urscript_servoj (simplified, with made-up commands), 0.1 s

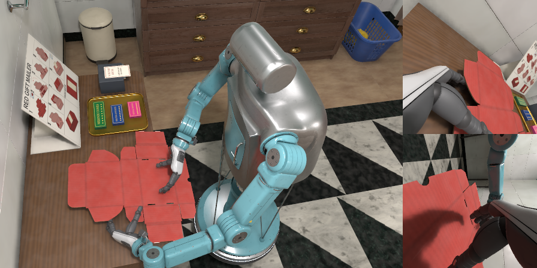R joints 29 17 -58 122 10 -61 -36, 424 48 38, 70 5 -72, -2 100 6, 96, tips 15 -12 123, 21 105 124, 4 106 125. L joints 34 15 6 68 79 -75 23, 573 174 44, -14 -98 -14, -92 8 37, 96, tips 15 12 123, 21 -106 124, 4 -106 126. Torso joints 260. Base. Camera 534 763 1234, -20 -59 -78, -97 22 8
right: servoj([0.5141, 0.3038, -1.0126, 2.1294, 0.1809, -1.0573, -0.6199])
right: rq_move(0)
right: set_thumb([0.015, -0.012, 0.123])
right: set_index([0.021, 0.105, 0.124])
right: set_middle([0.004, 0.106, 0.125])
left: servoj([0.5901, 0.2557, 0.0995, 1.1865, 1.3863, -1.3103, 0.4040])
left: rq_move(0)
left: set_thumb([0.015, 0.012, 0.123])
left: set_index([0.021, -0.106, 0.124])
left: set_middle([0.004, -0.106, 0.126])
set_torso([0.260])
set_base([0.000, 0.000, 0.0000])

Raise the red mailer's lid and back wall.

right: servoj([0.5142, 0.3190, -1.0480, 2.0666, 0.0920, -0.8857, -0.6848])
right: set_index([0.021, 0.106, 0.124])
right: set_middle([0.004, 0.106, 0.126])
set_base([0.000, 0.000, 0.0001])
